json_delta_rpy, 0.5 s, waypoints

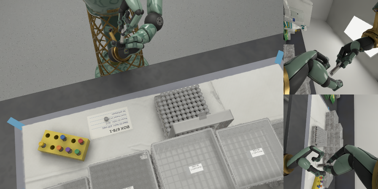R 452 -14 199, 30 -49 -82, 85 52 1, 0, tips 14 31 104, 13 48 105, 6 38 53. L 476 -16 181, 42 -37 83, -33 -91 -24, 14, tips 13 -7 104, 17 -34 59, 5 -34 54. Camera 891 -72 705, -43 10 -90, 26 97 -2

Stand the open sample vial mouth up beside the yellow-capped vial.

{"right": {"position": {"x": 5.3, "y": -12.0, "z": 10.0}, "rotation": {"roll": -1.9, "pitch": -1.1, "yaw": -5.3}, "thumb": {"thumb_x": 0.4, "thumb_y": 6.5, "thumb_z": -2.5}, "index": {"index_x": 1.2, "index_y": -6.6, "index_z": -2.9}, "middle": {"middle_x": 0.0, "middle_y": -0.5, "middle_z": 0.4}}, "left": {"position": {"x": 0.1, "y": 0.5, "z": -0.1}, "grip": 0.17, "thumb": {"thumb_x": 0.1, "thumb_y": -0.8, "thumb_z": 0.0}, "index": {"index_x": -0.1, "index_y": 1.4, "index_z": -1.0}, "middle": {"middle_x": 0.0, "middle_y": 0.0, "middle_z": -0.1}}}
